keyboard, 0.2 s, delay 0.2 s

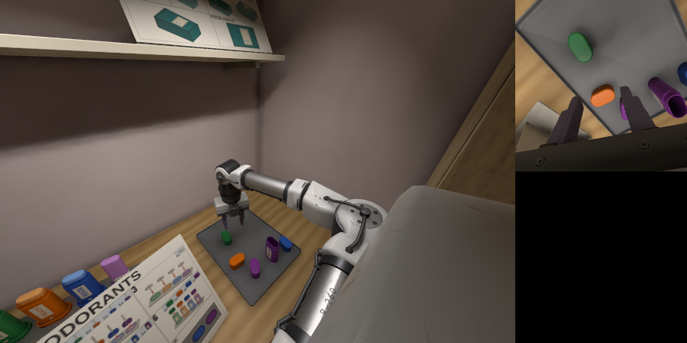R -89 493 454, 0 100 1, 94 0 35, 50. Base. Head -42 31. Camera 654, 0 51 86, 100 0 0

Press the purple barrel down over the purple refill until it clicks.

> d49 f4 s12 q6
